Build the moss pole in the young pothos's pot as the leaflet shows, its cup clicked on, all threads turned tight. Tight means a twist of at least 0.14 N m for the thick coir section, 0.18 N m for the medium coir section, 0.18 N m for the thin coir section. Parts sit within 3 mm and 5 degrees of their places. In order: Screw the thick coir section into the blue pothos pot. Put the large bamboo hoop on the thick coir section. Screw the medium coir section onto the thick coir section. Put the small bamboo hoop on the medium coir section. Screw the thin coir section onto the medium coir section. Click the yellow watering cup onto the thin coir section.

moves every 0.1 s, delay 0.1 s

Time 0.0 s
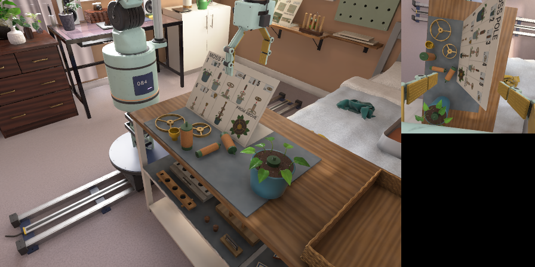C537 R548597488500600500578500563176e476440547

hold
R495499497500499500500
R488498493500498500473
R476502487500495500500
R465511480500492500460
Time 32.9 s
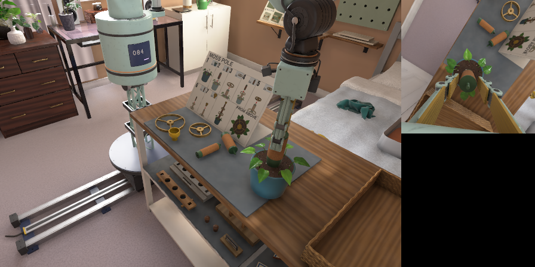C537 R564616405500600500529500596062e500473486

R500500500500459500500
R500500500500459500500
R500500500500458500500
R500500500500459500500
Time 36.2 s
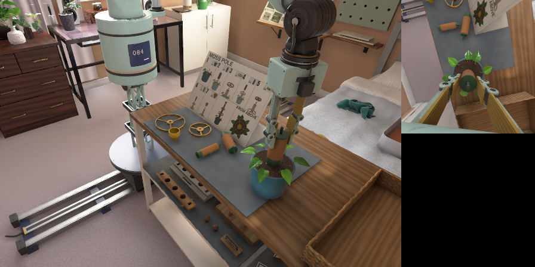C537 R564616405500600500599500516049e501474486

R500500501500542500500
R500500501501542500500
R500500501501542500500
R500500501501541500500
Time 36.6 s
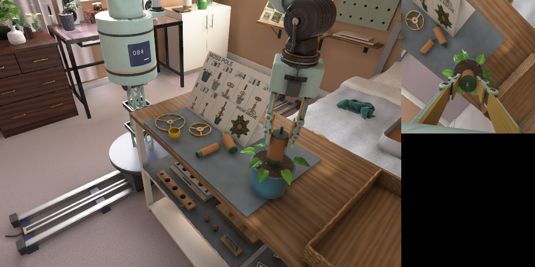C537 R564616405500600500589500455049e501474486

R500500501500541500500
R500500501500541500500
R500500501500535500500
R500501501500525500500
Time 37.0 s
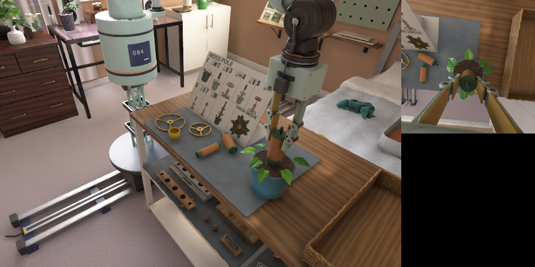C537 R564616405500600500548500412049e501474486

R500502501500519500500
R500502500500517500500
R500503500500517500500
R500503501500518500500
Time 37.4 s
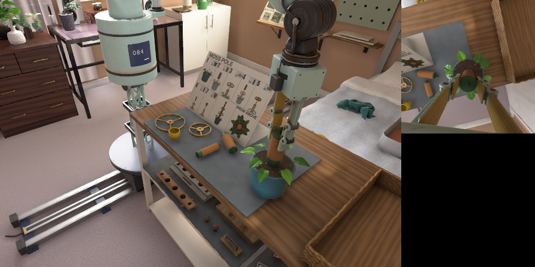C537 R564616405500600500521500402049e501474486

R500503501500518500500
R500503501501518500500
R500503500501518500500
R500503500500518500500
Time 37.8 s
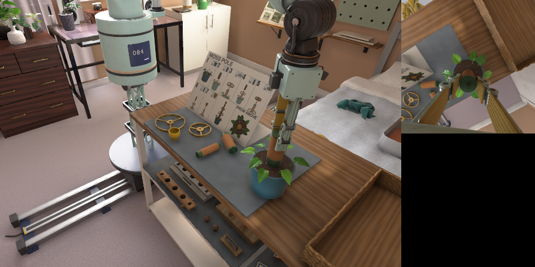C537 R564617405500600500495500400049e501475485

R500503500499513500500
hold
R500502500500502500500
hold
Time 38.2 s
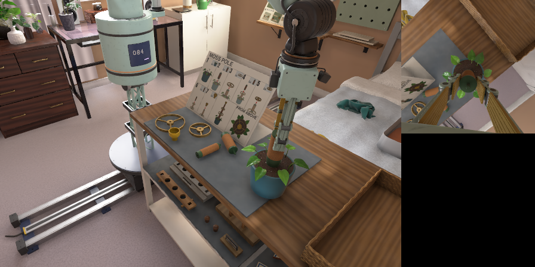C537 R564617405500600500482500402049e501474486

R500500500500500500500
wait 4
R500500500500500500521
hold
hold
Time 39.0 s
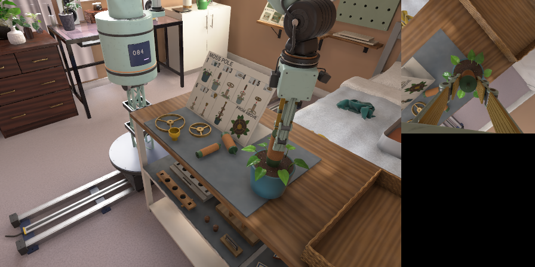C537 R564617405500600500482500402049e501474486

hold
hold
hold
R500496500
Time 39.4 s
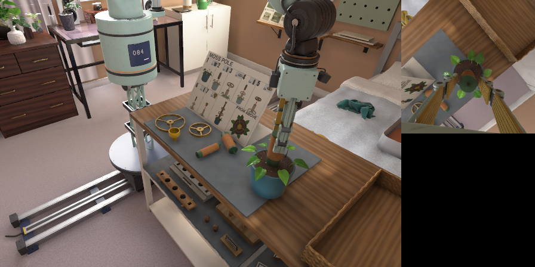C537 R564617405500600500482500402070e501474486

R500488500500501500500
R499473501
R497458503
R490452510501501500516
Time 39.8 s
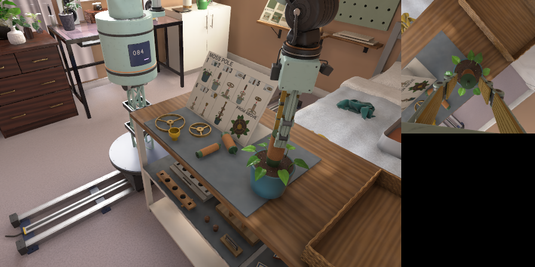C537 R564607405500600499481499402070e499467488

R480457519
R471471527501502501530
R464486534
R461500537501502501529
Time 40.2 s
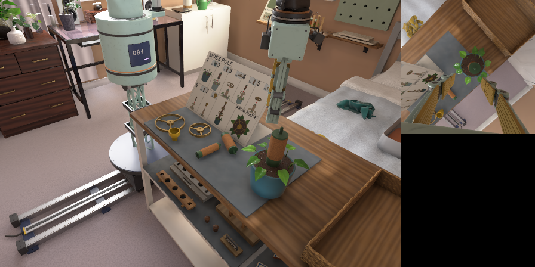C537 R553594416501600499479499402099e491446496

R460509538
R461514538502502502519
R463518537
R464521536502502502520
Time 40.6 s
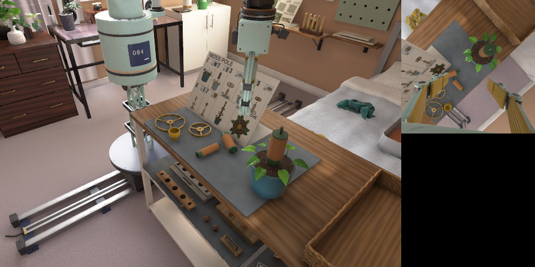C537 R537599432501600498476498403129e484433502

R464523535
R464524535502502501520
R464526534502502501500
R464526534502502501512
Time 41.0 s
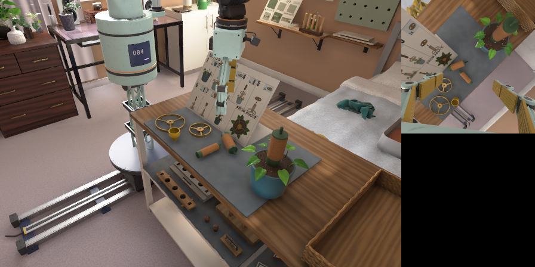C537 R521609447501600498473499404158e481428503

R465526533502502501500
R466527533502502501500
R466527534501502502500
R466527534501502502500
